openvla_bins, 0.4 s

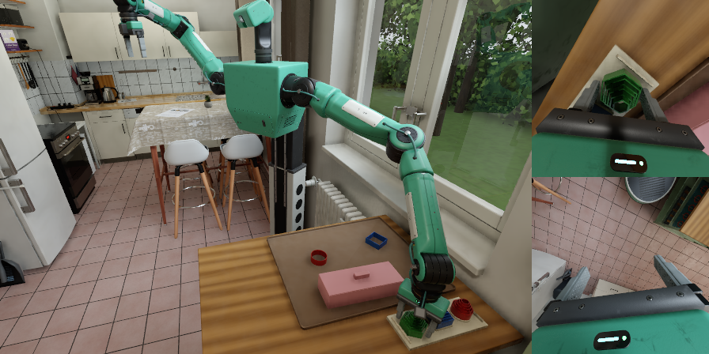R -553 -528 1177, 3 89 45, 75 28 -60, 110. L 417 411 771, 2 89 46, -69 -32 65, 69. Base. Camera 757, -2 -89 -45

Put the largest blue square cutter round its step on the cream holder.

128 128 128 128 128 128 255 132 95 122 128 128 128 160 128 128 128
